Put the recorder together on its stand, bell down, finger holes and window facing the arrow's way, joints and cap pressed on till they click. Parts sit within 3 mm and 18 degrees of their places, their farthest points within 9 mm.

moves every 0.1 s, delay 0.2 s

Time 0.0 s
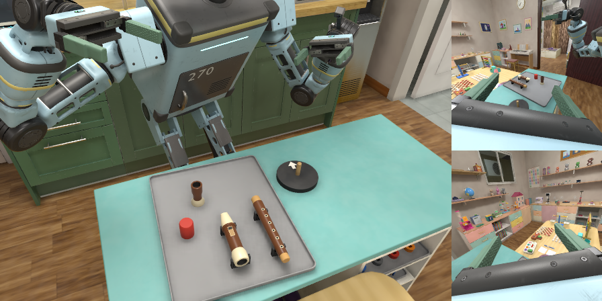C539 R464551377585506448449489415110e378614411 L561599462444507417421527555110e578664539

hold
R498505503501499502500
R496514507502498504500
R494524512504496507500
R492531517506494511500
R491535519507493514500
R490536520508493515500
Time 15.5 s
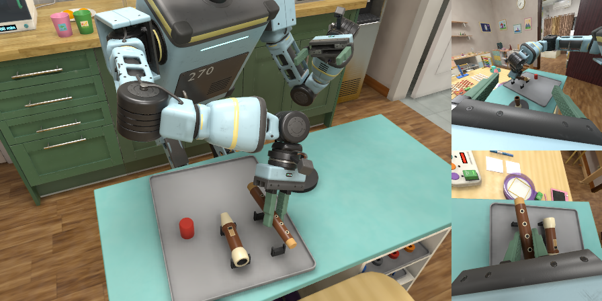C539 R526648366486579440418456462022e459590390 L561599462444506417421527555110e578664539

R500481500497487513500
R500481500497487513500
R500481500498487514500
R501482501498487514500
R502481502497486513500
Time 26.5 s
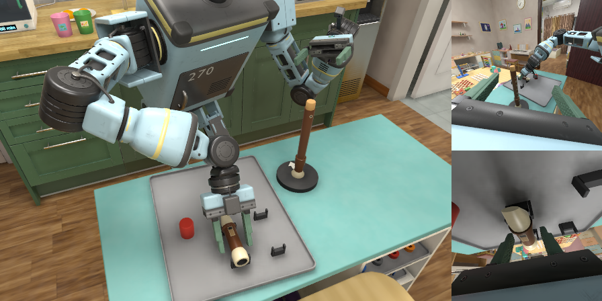C539 R506660358517581443596500529054e427582387 L561599462444507417421527555110e578664539

R500500500
R500500500501500500460
R501500500501500500460
R500500500500500500460
R500500500500500500460
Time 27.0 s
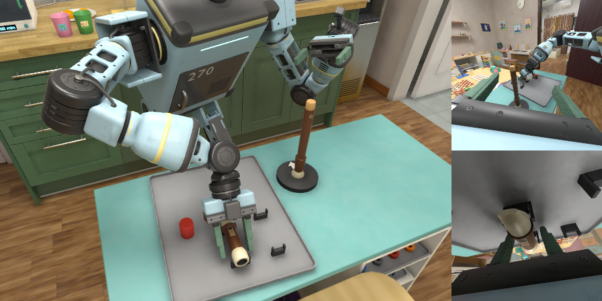C539 R507661357517581444596500529054e428583386 L561599462444507417421527555110e578664539

hold
R500500500
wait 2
R500490500e499491502
R500480500
R501473501500505496500
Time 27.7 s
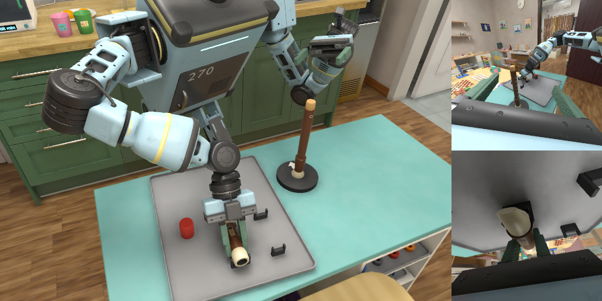C539 R507661357518581444596499529027e428583386 L561599462444507417421527555110e578664539

R502472502501511493500
R503473503501513491500
R504477505501514489500
R505480507501515489500
R506482508501515489500
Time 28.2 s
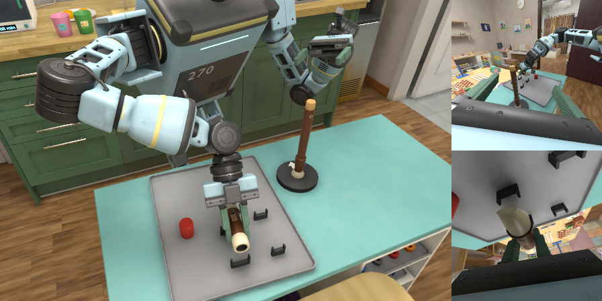C539 R508648358518580443598490517027e425577388 L561599462444506417421527555110e577664540

R507482508501514489500
R507482508501514489500e504494501
R507483509502514488500e504494501
R507483510502514488500e505495501
R507483510501514489500
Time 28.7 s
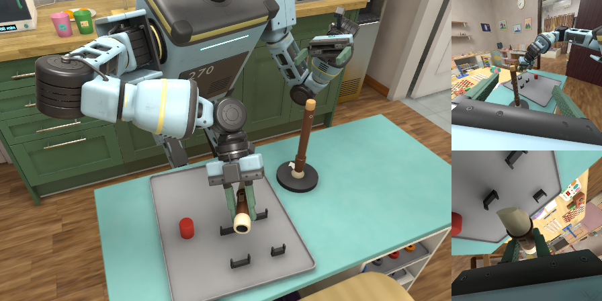C539 R511638362518577439594469489027e426575388 L561599462444507417421527555110e577664540

R508484511501514489500
R508484511502514488500
R508485511502514488500
R508485512501514488500
R509485512501513488500
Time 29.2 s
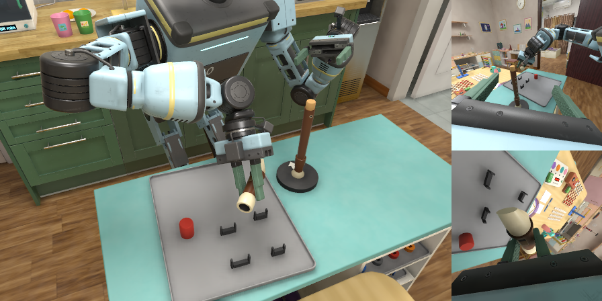C539 R515628368519575437579450464027e430573388 L561599462444506417421527555110e578664539

R509485512502513488500
R508485512502513488500
R508485511501514488500
R509485511501514487500e511493502
R509485512502513487500e512493503
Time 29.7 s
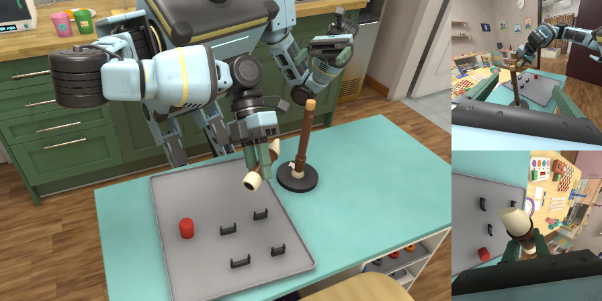C539 R519621374519573435556437446027e435571388 L561599462444507417421527555110e578664539

R509485513502512487500e512494503
R508486512502513487500
R509486511502513487500
R509485511502513487500
R509485512502512488500
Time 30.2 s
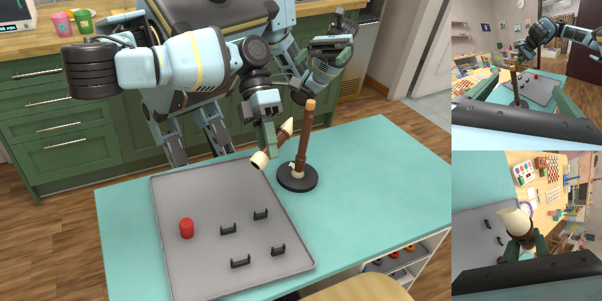C539 R524612382520571432521429433027e441568390 L561599462444506417421527555110e578664539

R509485512502512487500
R509485512501513487500
R509485512501513487500
R510485513502512486500e513491506
R509486512502512486500e511484509
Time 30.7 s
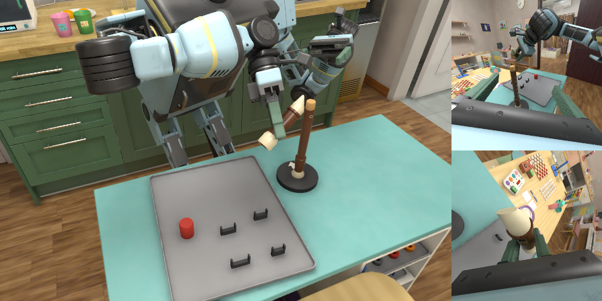C539 R529604388521568430486431429027e449566391 L560599462444507417421527555110e578664539

R509485512502512487500e511484509
R510486513502512487500e513489508
R510486513502512486500e512486510
R510487513502512486500e511483512
R510486513502511486500e513488511
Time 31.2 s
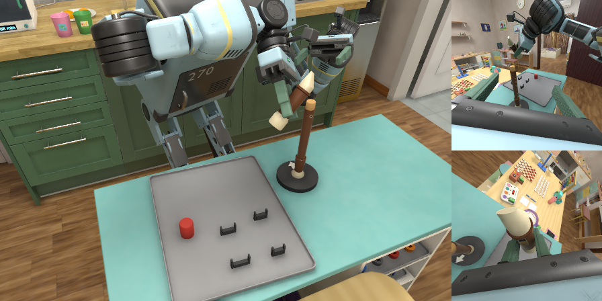C539 R534596395521565427453442434027e456560396 L560599462444507417421527555110e578664539

R511487514502511486500e514494508
R511488513502511486500e515496508
R512489514502512485500e515496509
R512490515502511485500e514490513
R512492516502511486500e513486515
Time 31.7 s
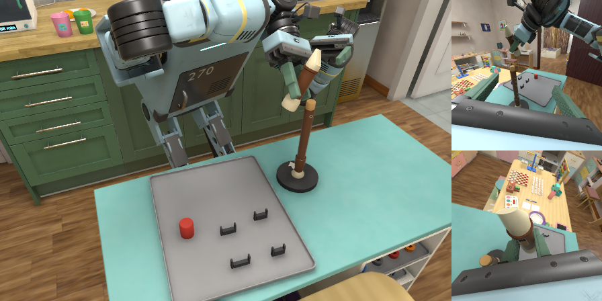C539 R539589402522563425429458444027e463554401 L560599462444507417421527555110e577664540

R512494516502511486500e515490514
R513497516502511485500
R514501516502510486500
R514508517502509488500
R512514517502507490500e517501512
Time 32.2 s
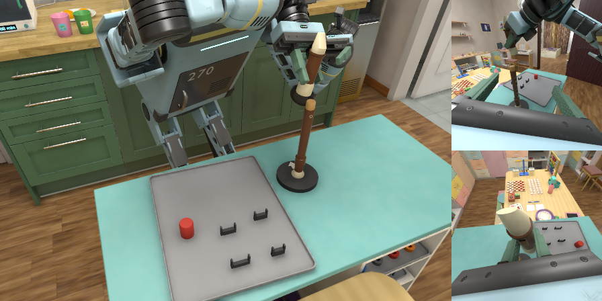C539 R546585411523559423409486462027e471550408 L560599462444507417421527555110e577664540

R508515511e509496510
R503511504e503496505
R500507500e500499501
R499503499500500500500
hold
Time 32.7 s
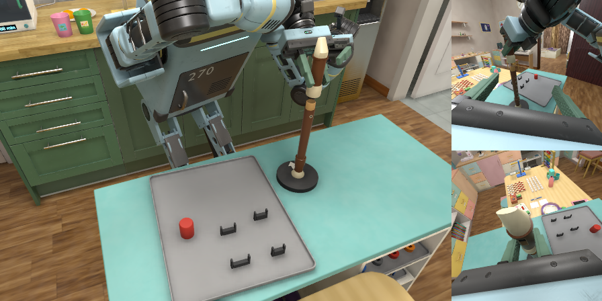C539 R552590418523558422404500471027e478550413 L561599462444506417421527555110e578664539

hold
hold
R500502500
R500505500501500499500
R500506500
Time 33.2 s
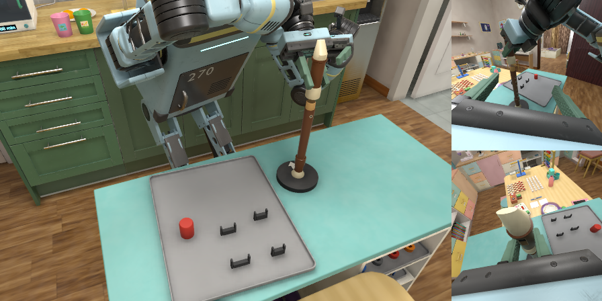C539 R551591418523558422404500471027e478550413 L561599462444507417421527555110e578665539

R500505500
R500505500
R500506501
R500507500
R500507500
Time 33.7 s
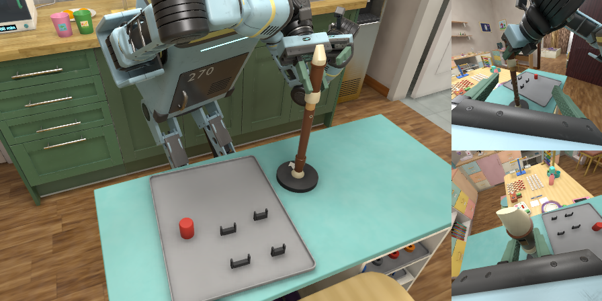C539 R551595418524558422404501472027e479551412 L561599462444507417421527555110e578665539

R500507500
R500508500
R500510500
R500510500
R500511500501499502500
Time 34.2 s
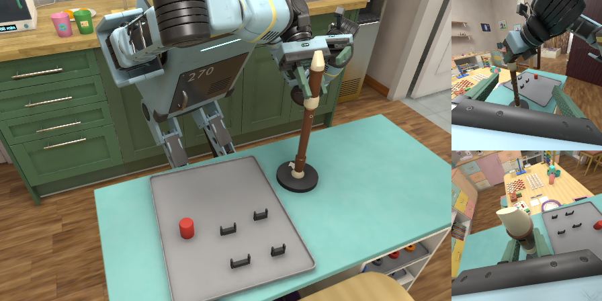C539 R551598418524558422404501472027e479553412 L560599462444507417421527555110e578665539

R500513500
R501512499502500502500
R501513499502500502500
R501514499
R500512499
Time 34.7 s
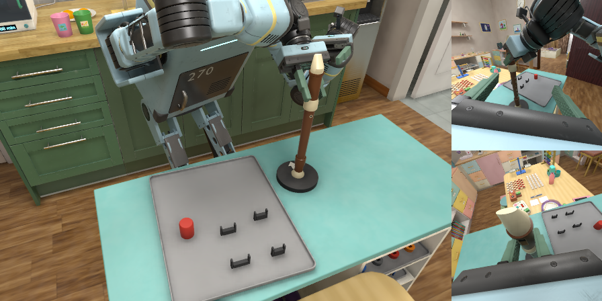C539 R551600418524558422404500471027e480554412 L560599462444506417421527555110e578665539

R500507499
R500502499501500500500
R500497499
R500492499500500499500
R499492500
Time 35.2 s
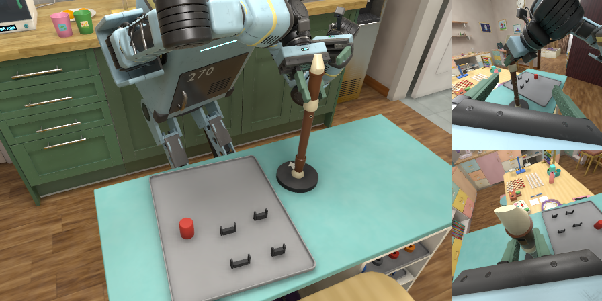C539 R551600418524559422404500471027e480554411 L561599462444506417421527555110e578665539

hold
hold
hold
R501504500
R501507500
R500506500
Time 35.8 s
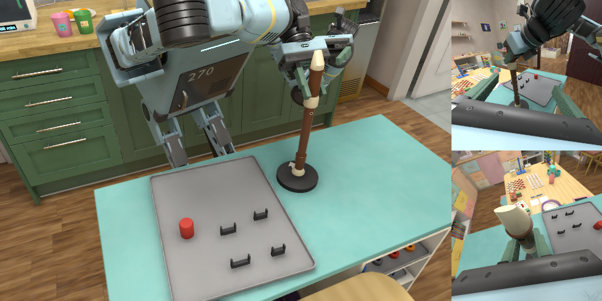C539 R551598418524558422404501471027e479553411 L561599462444507417421527555110e578665539

R500503500500500500529
hold
hold
hold
hold
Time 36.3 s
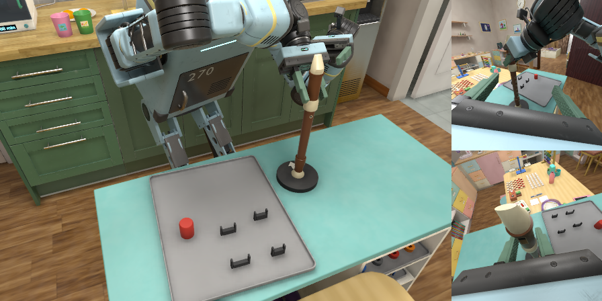C539 R551600418524558422404501471042e480554411 L561599462444507417421527555110e578665539

hold
R500499501
R498494508
R495487516
R490480526501500500500e500482513
R484477531503501500503e495471519
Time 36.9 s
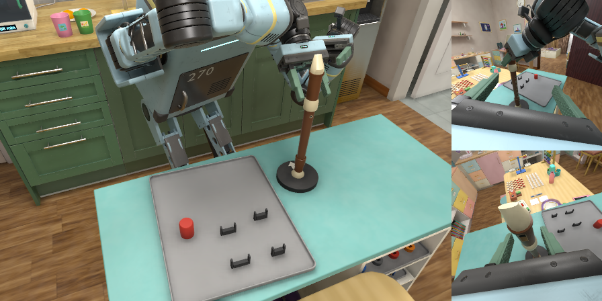C539 R551599420524558422404501471056e480554412 L561599462444507417421527555110e578665539

R471487522504502501500e485477507
R459501507506502501500e476491489
R455515488507502502500
R458523476507502502500
R461529472507502502500
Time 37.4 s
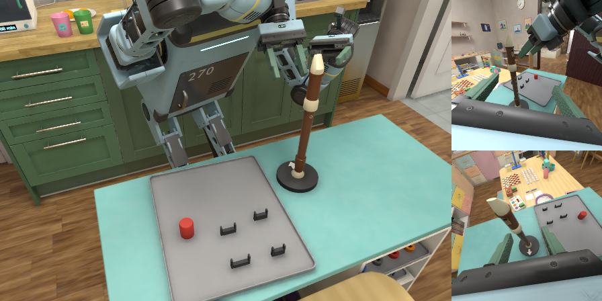C539 R536593430522564426404502473059e474544415 L561599462444506417421527555110e578665539

R463529471507502502500
R464529471506502502500e457520472
R464529470506502502500e454519477
R465528470506502502500
R465528469507502502500
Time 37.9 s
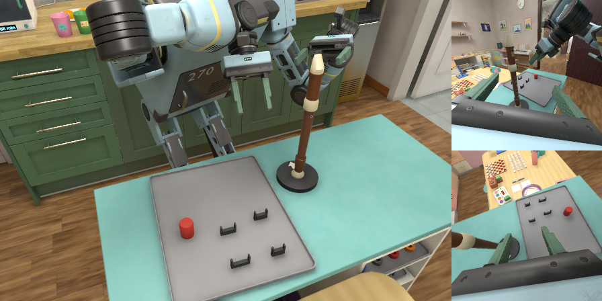C539 R515608414518573434403502476059e453554398 L561599462444506417421527555110e578664539

R467528467507502502500
R469528465506503501500
R468528467506502501500e449525499
R466528469506502502500e449523503
R464529473506502502500e452524507
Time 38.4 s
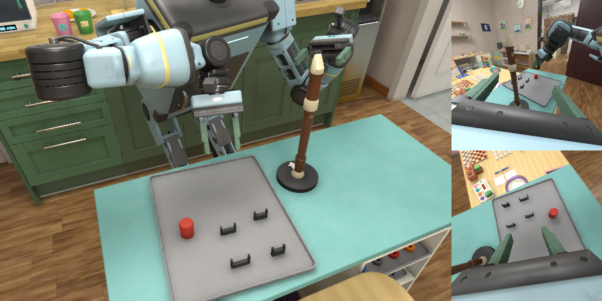C539 R497624396513581443402502481059e426569390 L561599462444507417421527555110e578664539

R464531476505502502500e455523510
R469532477504502501500
R477530479504502501500
R488525484
R497519490
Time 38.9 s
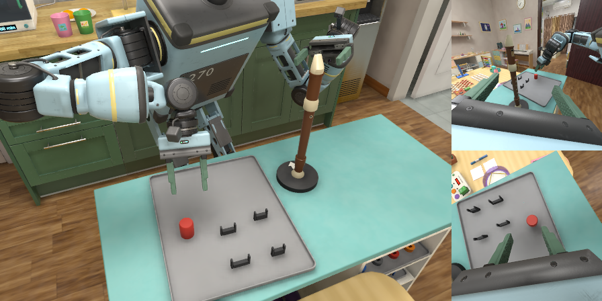C539 R478641381508587451401501484059e400582394 L560599462444507417421527555110e578665539

R501510495
hold
hold
hold
hold
R500510495
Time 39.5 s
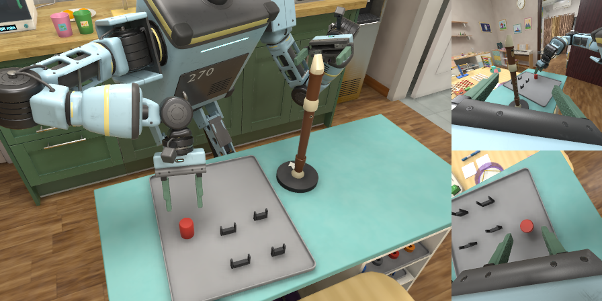C539 R477647377508588452401500485059e397586395 L561599462444507417421527555110e578665539

R501520490500499500500
R502525488
R502525487e506505497
R501520490
R501514494
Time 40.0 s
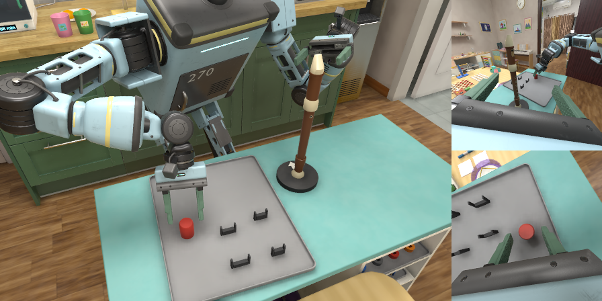C539 R477656373508588453401500484059e398588394 L560599462444507417421527555110e578665539

R500507497
hold
hold
R500500500500500500460
R500500500500500500460
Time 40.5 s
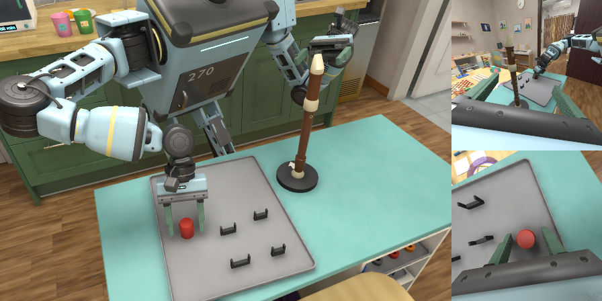C539 R478661371508588452401501484059e400590393 L561599462444506417421527555110e578665539

R500500500500500500460
R500500500500500500460
R500500500500500500490
R500500500500500500490
R500500500500500500490
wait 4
R501490500
R501478500
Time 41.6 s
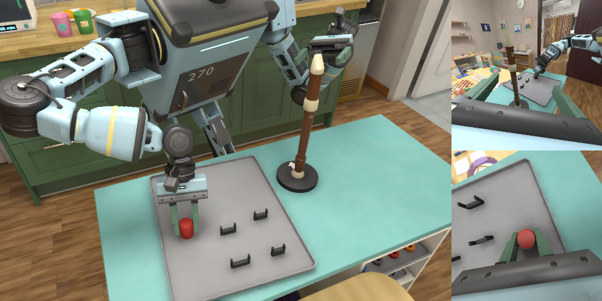C539 R478661371508588452401501484033e400590393 L561599462444507417421527555110e578665539

R504466502501497500500
R508457505501494500500e497484503
R515454509500491500500e502480501 Le499500500
R521454512500489500500
R525456515500488500500
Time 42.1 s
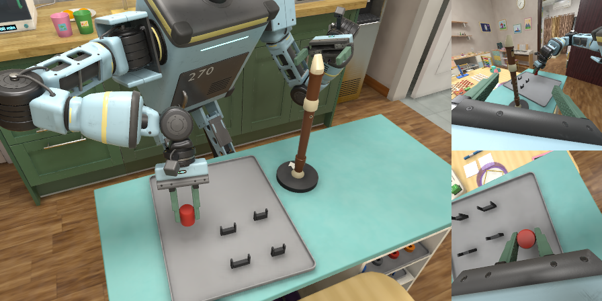C539 R480647372510588453402501480033e398585394 L560599462444506417421527555110e577664540

R528456516500488500500
R529458518500488500500e520477497
R530458519500488500500e521475498
R530459518500488500500e522476499
R530459518500488500500e523477500
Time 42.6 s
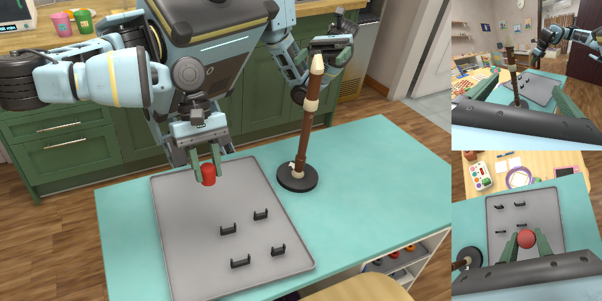C539 R493622380520588457409500458033e405574393 L560599462444507417421527555110e578665539

R530459519500488499500e523478502
R529459519500488499500e523481502
R529459519500488500500e527487500
R529459519500488500500e529487501
R530460518500488500500
